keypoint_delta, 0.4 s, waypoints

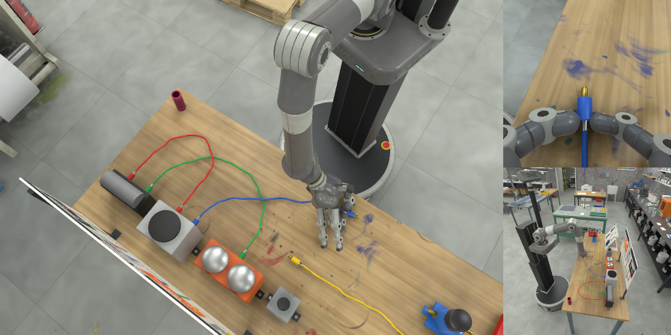R 226 1288 358, 57 74 -36, -43 -11 -90, 10, tips 0 -20 158, 30 126 155, 0 13 160, -30 125 157. Base. Camera 1297, -6 92 38, 100 7 0

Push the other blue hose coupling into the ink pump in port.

R492484502491498480497500500t500519488i500500500m500470479r500504495 B500500500
